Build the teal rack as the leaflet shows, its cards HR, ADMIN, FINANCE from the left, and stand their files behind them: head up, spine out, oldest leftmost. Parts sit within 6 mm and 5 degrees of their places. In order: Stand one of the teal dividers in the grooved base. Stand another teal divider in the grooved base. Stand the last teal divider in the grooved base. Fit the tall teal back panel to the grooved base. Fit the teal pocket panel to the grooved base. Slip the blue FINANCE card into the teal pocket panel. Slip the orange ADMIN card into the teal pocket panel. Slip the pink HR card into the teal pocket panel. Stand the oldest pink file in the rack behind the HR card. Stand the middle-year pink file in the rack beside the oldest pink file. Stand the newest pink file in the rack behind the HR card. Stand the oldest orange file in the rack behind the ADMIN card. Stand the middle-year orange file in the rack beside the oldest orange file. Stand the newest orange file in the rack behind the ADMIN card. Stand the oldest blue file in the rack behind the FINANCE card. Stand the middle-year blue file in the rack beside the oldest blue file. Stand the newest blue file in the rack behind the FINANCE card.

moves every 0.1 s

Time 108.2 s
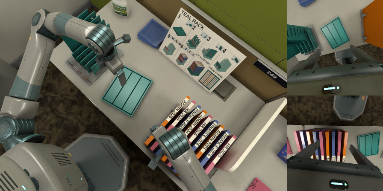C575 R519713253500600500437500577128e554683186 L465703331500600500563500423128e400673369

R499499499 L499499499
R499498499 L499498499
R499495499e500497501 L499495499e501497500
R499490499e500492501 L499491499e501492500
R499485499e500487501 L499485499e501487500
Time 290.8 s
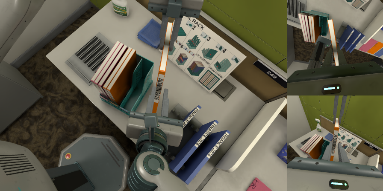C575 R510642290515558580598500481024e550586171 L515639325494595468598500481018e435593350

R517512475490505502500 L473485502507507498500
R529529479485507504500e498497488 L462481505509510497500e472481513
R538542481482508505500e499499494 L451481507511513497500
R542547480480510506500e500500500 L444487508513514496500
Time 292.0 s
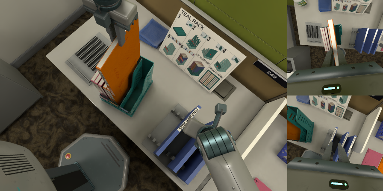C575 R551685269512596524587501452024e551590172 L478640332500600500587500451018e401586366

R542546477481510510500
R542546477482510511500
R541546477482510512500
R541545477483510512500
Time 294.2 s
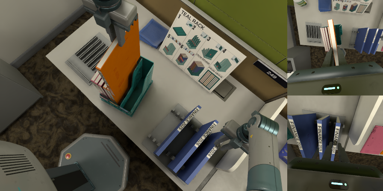C575 R581725253482597482572500431024e552622199 L478640332500600500587500451018e401586366

R499525500 L500534499
R499532500e495525520 L500548500500500501500
R499531499499500500500e493524518 L500560499
R498524499 L500565499500500502500
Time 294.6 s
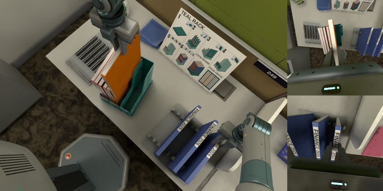C575 R581734253482596481572500431024e551628203 L478655332500600501587500450018e401594368

R498513499 L500567499e508536505
L501568498500500502500e511537503
L502568497500500502500e513537501
L502567497e515537499
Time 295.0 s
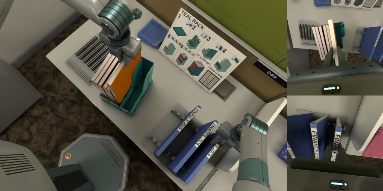C575 R581738253482596481572500431024e550631204 L479682331499600501587502450018e404606369

R499499499 L502562497501500502500e515535498
L501556498e514533497
L500547498e511528497
L498539498e508524497
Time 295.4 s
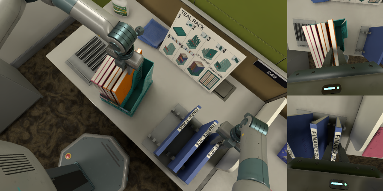C575 R581738253482596481572500431024e550631204 L480701331497600502587503450018e408617369

L497528499e503518499
L496518500499500499500e499513500
L496509500e499508500
Le499504500
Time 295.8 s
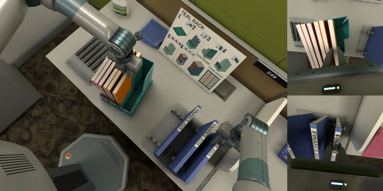C575 R581738253482596481572500431024e550631204 L479708331498600501587502450018e407622369

hold
L499498499
hold
hold
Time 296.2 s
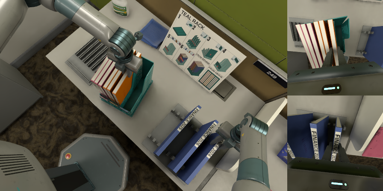C575 R581738253482596481572500431024e550631204 L479708331498600501587502450018e407622369

R499498499500500500476 L499499499500500500515
L499499499500500500504
hold
hold
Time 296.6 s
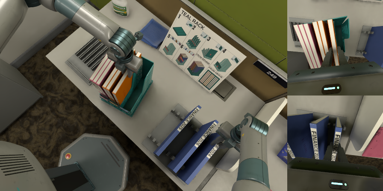C575 R581738253482596481572500431018e550631204 L479708331498600501587502450022e407622369

hold
hold
hold
hold
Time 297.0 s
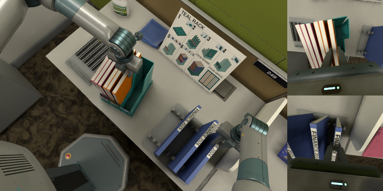C575 R581738253482596481572500431018e550631204 L479708331498600501587502450022e407622369

hold
hold
hold
hold
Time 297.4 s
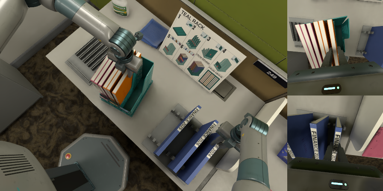C575 R581738253482596481572500431018e550631204 L479708331498600501587502450022e407622369

hold
hold
hold
R498490499 L498492499
R498480499501500499500 L500483499
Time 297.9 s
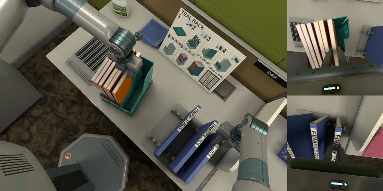C575 R581738253482596481572500431018e550630204 L479708331498600501587502450022e407622369

R498462498504500497500 L506468497499499500500
R496446496507500494500 L513456495497497501500
R494434494510500491500 L522447492496495502500
R493429493512500489500 L529444490494493503500e527472488
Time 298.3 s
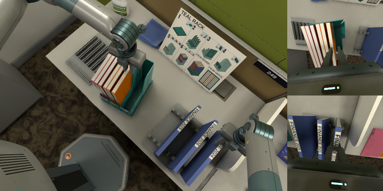C575 R580723253490599489572499431018e554616192 L483695330497600498588502453022e409616368

R492428492512500489500 L533442488493493503500e531472485
R493428493513500489500e498466443 L535442489493493503500
R493427494513500489500 L535442489493493502500
R493428495513500489500 L535443489493492502500
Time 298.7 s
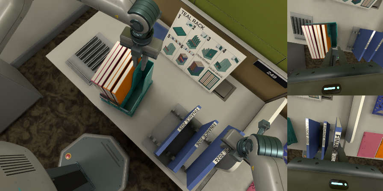C575 R579700250505600505572500431018e553602170 L495676327494599490592502460022e419607363

R492427495512500489500 L534443489492492502500
R492427495512500489500 L534443489492492502500
R492427495512500489500e487476460 L534443489493493502500
R493427495512500489500e486479462 L534443489493493501500
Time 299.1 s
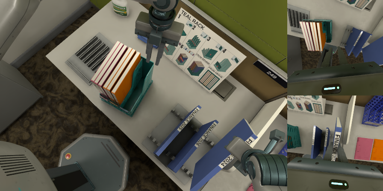C575 R577677249519596519572500431018e549593153 L507657323492598480595501468022e429599356

R492428495512499489500e485480464 L534442489493493501500
R490430497512499489500 L533443489493492501500
R483442505512496490500 L532446490493493501500
R473457515512493491500 L529452490494493500500
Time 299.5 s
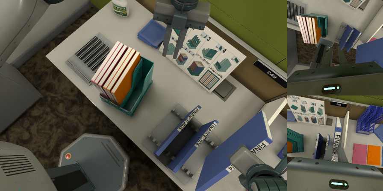C575 R575656248529590531573500432018e544588141 L518641320492596473597501476022e441592345

R461475529512489493500 L522468491495495500500
R451488539512486493500e503501506 L514485491497496500500
R444496545512484494500e505500514 L506500493498498500500
R440499547512483494500e507502519 L501507495
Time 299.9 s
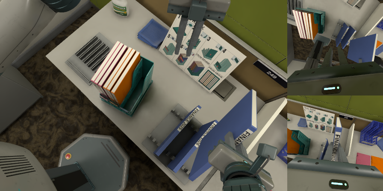C575 R563649257533582547581502441018e544588141 L526631317493594467598500481022e447589338

R439499547512482494500e509504523 L498507497
R438499546512482494500e510505528
R438499545513482494500e511508531 L497501498
R439500545512482495500e512511536
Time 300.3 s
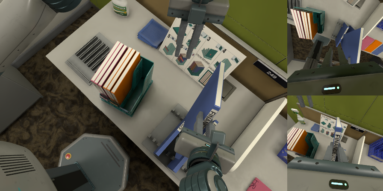C575 R542649275526570566592502461018e547589149 L526633316494594466598500482022e447590338

R443499542511483495500e511513537
R450500538510485495500e510514536
R461499528508489496500e508513527
R473498519506492498500e505510518
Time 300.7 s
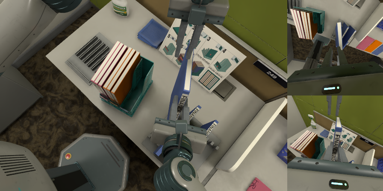C575 R525650288518560578597501478018e551593161 L526633316494594466598500482022e447590338

R484498509e502505511
R492498504502498499500
hold
hold
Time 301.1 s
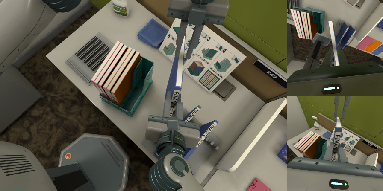C575 R521650290515559580598500482018e551594163 L526633316494594466598500482022e447590338

R499497500502500499500
hold
R498497500
hold
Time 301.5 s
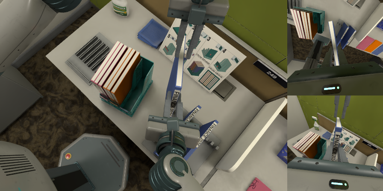C575 R522650290515558580598500482018e551594163 L526633316494594466598500482022e447590338

hold
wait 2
R498498501 L496499501
hold
hold
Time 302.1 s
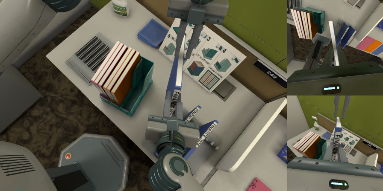C575 R522650290515558580598500482018e551594164 L526633316494594466598500482022e447590339

hold
hold
L497506497500500500508
L496512495
L496516494
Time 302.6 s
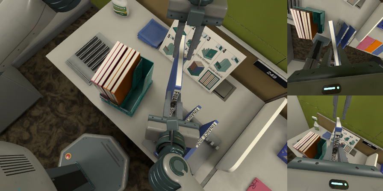C575 R522650290515558580598500482018e551594164 L526635315493594466598500481030e447591339

L496515495
L497510496
hold
R497497500
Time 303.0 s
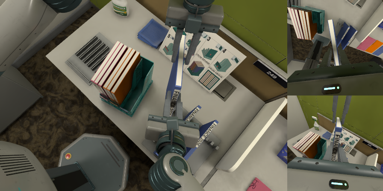C575 R522650291515558580598500482018e551594164 L526639314493594466598500482030e446593341

R497497500502500500500
hold
L497499500
hold
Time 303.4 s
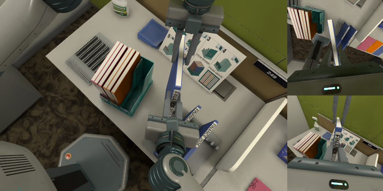C575 R521650291515558580598500482018e551595164 L526639314493594466598500482030e446593341

L497499500500500499470
hold
hold
hold
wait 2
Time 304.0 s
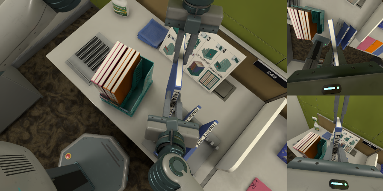C575 R521650291515558580598500481018e551595164 L525639314494594466598500481018e446593341

R498498500500500500515
R498498500500500500506
hold
L497497500499500500500
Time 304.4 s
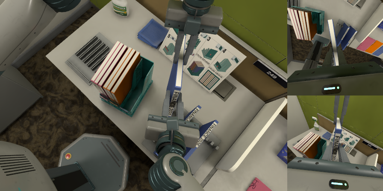C575 R521649291515558580598500481024e551594164 L526640314494594467598500482018e445593341

hold
hold
R497497497
R496493490
R494485480
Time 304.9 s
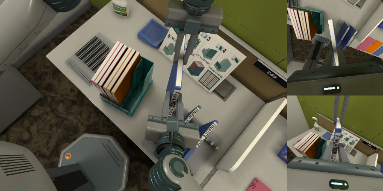C575 R521649290515558580598500481024e551594162 L526640314494594467598500482018e446593341

R492476468e490486468
R492475465499500500500 L494495500500501500500
R494483469497501500500 L489492502502502500500
R501501481493503502500 L478487506505505499500
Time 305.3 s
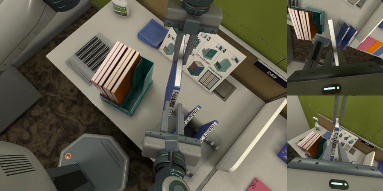C575 R520642279515558580598500481024e548590151 L525639314494595468598500481018e445593342

R508521493488506503500 L465482511508509498500
R514536501483508505500e503490529 L452480516511512497500e464480524
R516545504480509505500e504490539 L443484518512514496500e455481529
R518548504479510505500e504491543 L438492519513514495500e450485531
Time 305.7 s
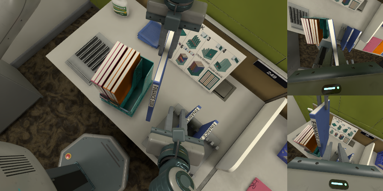C575 R524652278518571568596501474024e548587158 L512634319494598482595500469018e434587349

R519549502479510506500e504495545 L436501517513515495500e448493530
R519549502479510507500e503499546 L440507516512514495500e450498529
R519549502480510507500e503502547 L448511514510512496500e456504525
R519549502480510508500e503506549 L460512512506508498500e465507519
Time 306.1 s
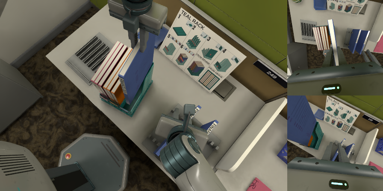C575 R530666279518585550593501464024e549586172 L494636324499600496590499455018e416584359

R519549502480510508500e502510548 L472510509e477507513
R519548502480510509500e501515549 L483507506501502500500
R518548502481510510500e501519546
R517547502481510510500
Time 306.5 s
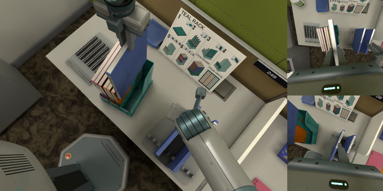C575 R538685280512596524588501452024e550590187 L485640327500600501587500451018e409586363

R517547502482511511500
R516546502482510511500
R516546502483510512500
R515545503483510512500
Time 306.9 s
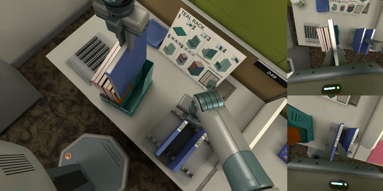C575 R544701281500600501581501442024e550600202 L485640327500600501587500450018e409586363

R515545503483510513500
R513543503485509512500
R510542502488507509500
R507536501492505506500
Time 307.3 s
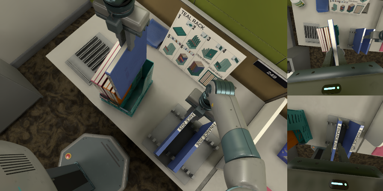C575 R549716283485598484574501433024e547615215 L485640327500600501587500450018e409586363

R503528500
R501517499
hold
hold
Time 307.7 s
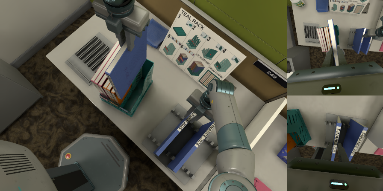C575 R550724283482596481573500431024e545622220 L485640327500600501587500450018e409586363

hold
hold
hold
R499499498
R500500497 L500497498
